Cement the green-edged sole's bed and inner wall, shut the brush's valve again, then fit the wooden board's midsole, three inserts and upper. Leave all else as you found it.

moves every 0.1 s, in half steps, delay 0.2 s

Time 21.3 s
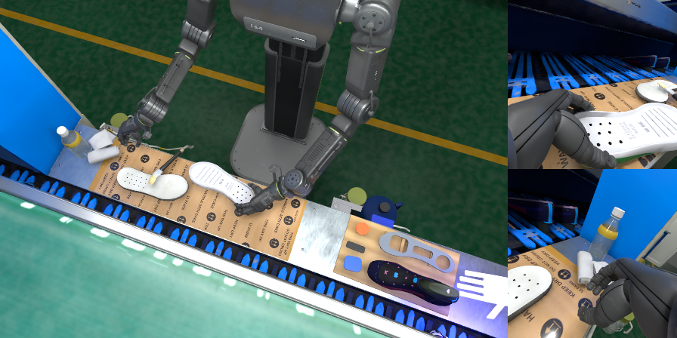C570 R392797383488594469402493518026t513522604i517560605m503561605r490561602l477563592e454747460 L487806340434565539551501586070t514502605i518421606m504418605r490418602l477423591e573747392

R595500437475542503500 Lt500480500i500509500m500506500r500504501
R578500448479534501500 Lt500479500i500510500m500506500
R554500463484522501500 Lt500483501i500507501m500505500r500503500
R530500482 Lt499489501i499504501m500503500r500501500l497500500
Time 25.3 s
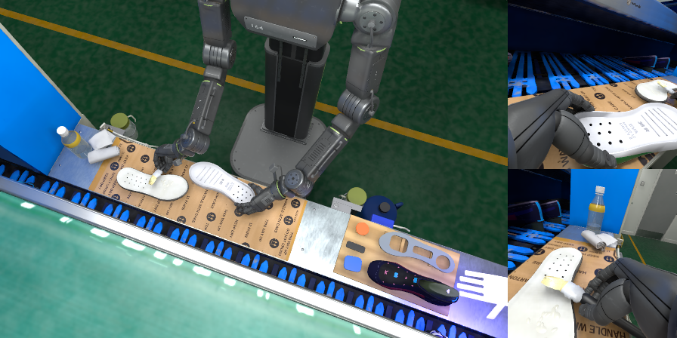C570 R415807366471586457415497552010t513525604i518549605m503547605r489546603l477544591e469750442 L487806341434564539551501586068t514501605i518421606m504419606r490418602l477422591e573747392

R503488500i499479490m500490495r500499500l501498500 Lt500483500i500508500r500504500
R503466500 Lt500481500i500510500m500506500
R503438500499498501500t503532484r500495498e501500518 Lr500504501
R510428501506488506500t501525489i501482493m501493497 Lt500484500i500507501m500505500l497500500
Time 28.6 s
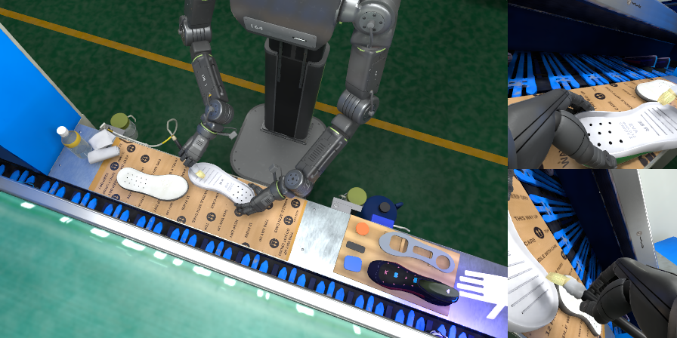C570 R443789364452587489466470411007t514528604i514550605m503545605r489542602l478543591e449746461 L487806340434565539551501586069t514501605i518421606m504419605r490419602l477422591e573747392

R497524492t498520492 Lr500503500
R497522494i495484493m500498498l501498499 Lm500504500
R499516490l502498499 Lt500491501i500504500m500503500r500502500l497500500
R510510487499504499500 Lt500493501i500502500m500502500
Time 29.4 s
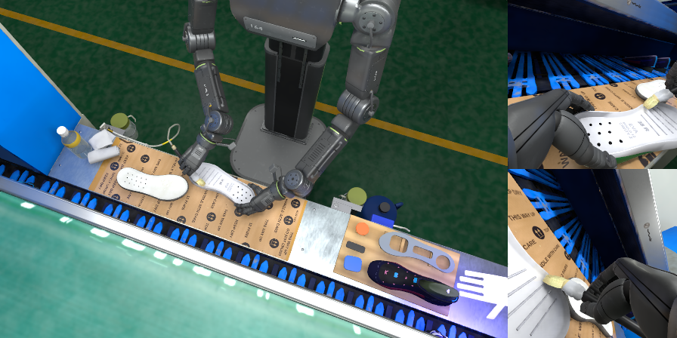C570 R443796359456589489459469414005t512529604i515548605m503544605r489542602l478544591e453748456 L487806340434565539551501586069t514502604i518421605m504419605r490419602l477423591e573747392

R545500494493508496500t503515494i499490496 Lt500497501i499500500m500501500l499500500
R545500494496510496500m500497498
R544502493496510496500i496491496 Lt500497501
R544502490493512496500i498489495r500499500l501499500 Lt500495500i500501500
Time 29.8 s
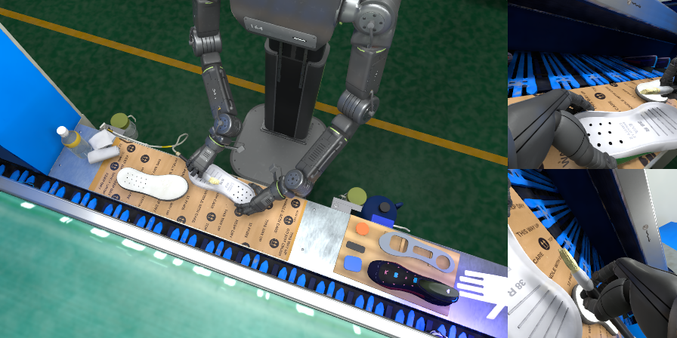C570 R450796357458590488454467418000t513535602i521541603m504541604r489540602l478546591e458749453 L487806340434565539551501586071t514503604i518420605m504419605r490419602l477422591e573747393

R544502490493512496500m500497499 Lt500489501i500504500m500502500r500502501l498500500
R545502489493512496500i496489495l502498499 Lt500484501i500506501m500503500r500503501
R544502487493512496500 Lt500488501i500504501r500502500
R541502485493512496500 Lt500492501i500503501m499502500r500501500
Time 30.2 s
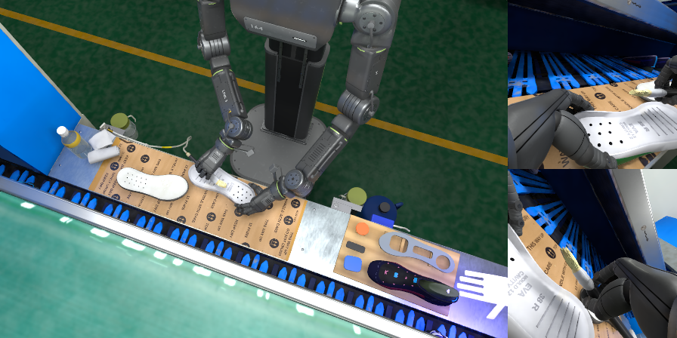C570 R457797355459590488448466422000t513536602i521542604m504541603r489540602l478546592e465750451 L487806340434564539551500586070t514503604i517420605m504419605r490419602l477422591e573747392

R540502480493510496500t503515493i500489495l501501500 Lt500494501i500502500
R538500479494508497500l499502501 Lt500495501r500503501
R535500476497506497500e514498460 Lt500493500
R533500476499506499500l499501500e500496455 Lt500492501i500503501r500502500
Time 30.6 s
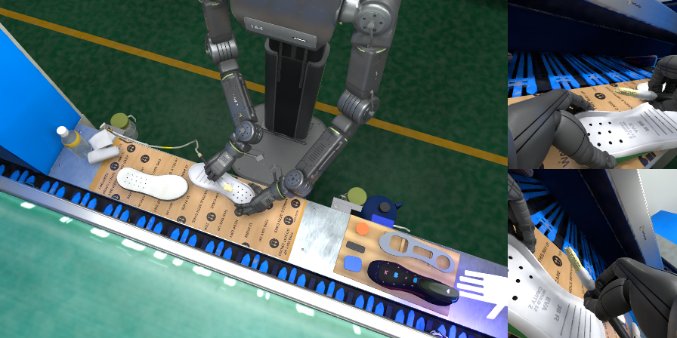C570 R464797353460591487442464427000t512536602i515543604m504541604r489539602l478545591e472750447 L487806340434564539551501586070t514502605i517420606m503419605r490418602l477422590e573747392

R531500477499504499500e492496455 Lt500491501r500501500
R530500479497504500500l500499500e493496459 Lt500494501
R527500482l501500500e499496465 Lt500493501i500503500m500502500r500502500l498500500
R524498482499502499500e501496467 Lt500488501i500505500m500503500
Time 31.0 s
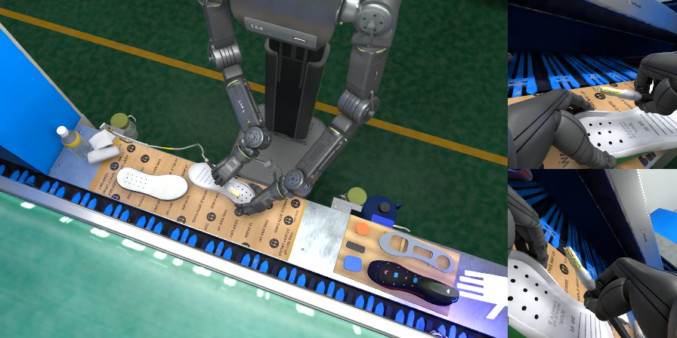C570 R470798349461591487439463430000t512536602i516543604m504541604r489539602l477546591e473749440 L487806340434564539551501586070t514502605i517420606m503419605r490418602l477422590e573747392

R521498484t503515493l500499500e501494470 Lt500486501i500506501m500504501r500503500
R523498486497496497500l500499500e494496477 Li500505501
R520500489499490499500e489498483 Lt500489501
R517500492499486499500e490500496 Lt500487501m500504500r500504501
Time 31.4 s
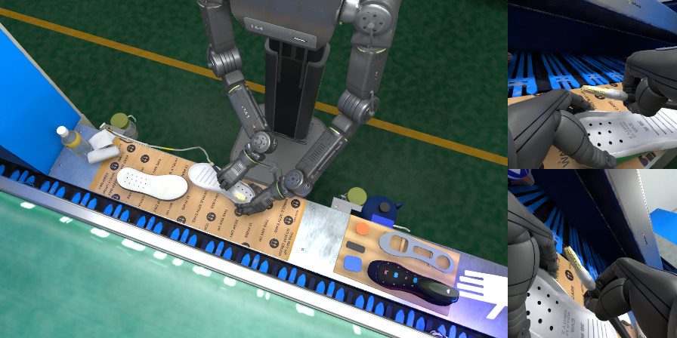C570 R474798345461591486438463431000t512536602i516543604m504541604r489539602l477546592e473748434 L487806340434564539551501586069t514501605i517421606m503419605r490419602l477421590e573747392

R517500494499484499500e497502503 Lt500484501i500508501m500505500l497501500
R518498499499484499500 Lt500483501
R518498501500484500500t502515493 Lt500483500i500508500r500503500
R520500506500484500500i501489496 Lt500483500l498501501
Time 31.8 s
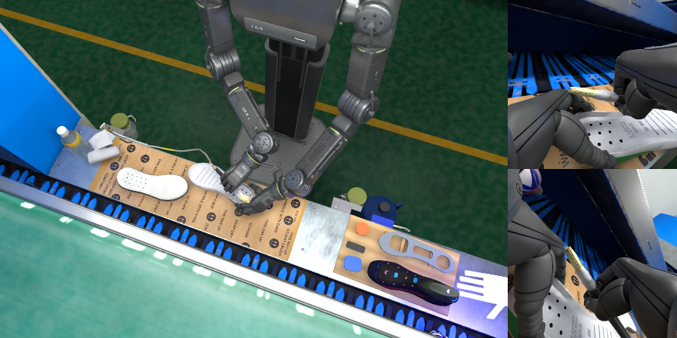C570 R477798343462591483442462428000t511536602i516543604m504541604r489539602l477546592e472748433 L487806340434564539551501586068t514501605i517421606m503419606r490419602l477422590e573747392

R517500509500486500500 Lt500482500
R516500513500486500500i500489495r501497499l500499500 Lt500486501i500506501
R514500514500486500500 Lt499490501i500504501m500503500r500502500
R511500517500486500500 Lt499493501i500503501m500502500l497501500
